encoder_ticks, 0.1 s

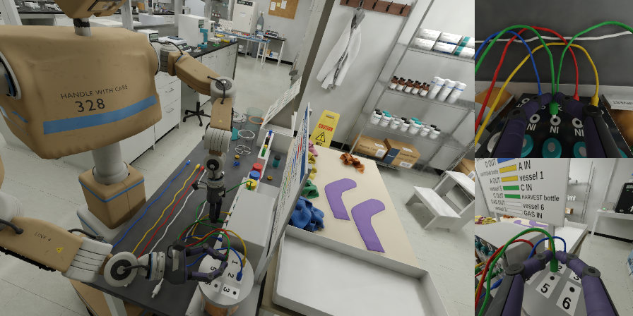R joints 49 20 -75 54 4 18 145, 610 -68 192, 66 73 -17, 74 -67 0, 2, tips 0 -9 146, 0 10 147. L joints 82 6 -113 69 -56 -8 83, 470 103 96, 20 -8 -98, -30 94 -14, 1, tips 0 8 146, 0 -9 146. Torso joints 620. Base. Camera 749 -362 752, -38 73 -57, 82 54 16
2600,2281,1191,2661,2099,2253,3698,2,0,-9,146,0,10,147,2979,2112,766,2828,1415,1953,2987,1,0,8,146,0,-9,146,620,0,0,2048

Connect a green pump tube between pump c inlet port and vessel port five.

2598,2280,1193,2663,2101,2247,3698,0,0,-4,144,0,1,143,2977,2111,765,2828,1416,1949,2988,0,0,-7,139,0,13,135,620,0,0,2048
